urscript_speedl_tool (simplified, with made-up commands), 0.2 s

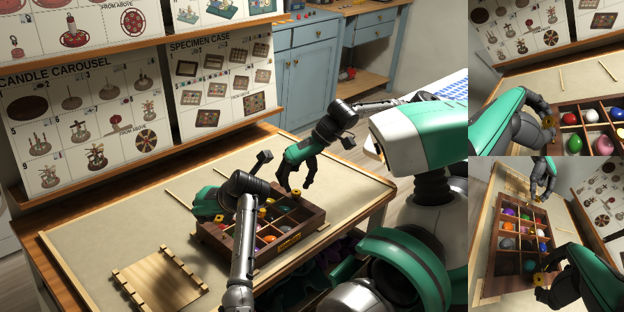R 172 618 913, 0 100 1, -99 0 -13, 33, tips 15 23 124, 23 71 126, 6 71 126, -10 40 66, -21 40 59. L -30 607 763, 11 94 32, 86 7 -51, 19, tips 15 -29 124, 23 -63 126, 6 -64 126, -10 -43 56, -22 -42 51. Base. Camera 709, 0 50 87, 100 -1 0

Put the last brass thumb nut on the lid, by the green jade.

right: speedl(in_tool([0.000, 0.000, 0.000, 0.00, 0.00, 0.00]), a=5)
right: rq_move(168)
right: set_thumb([0.000, 0.000, 0.000])
right: set_index([0.000, 0.000, 0.000])
right: set_middle([0.000, 0.000, 0.000])
right: set_ring([0.000, 0.000, 0.000])
right: set_little([0.000, 0.000, 0.000])
left: speedl(in_tool([-0.042, 0.064, 0.041, -0.08, -0.02, 0.17]), a=5)
left: rq_move(243)
left: set_thumb([0.000, 0.000, 0.000])
left: set_index([0.000, 0.000, 0.000])
left: set_middle([0.000, 0.000, 0.000])
left: set_ring([0.000, 0.000, 0.000])
left: set_little([0.000, 0.000, 0.000])
set_base([0.000, 0.000, 0.00])
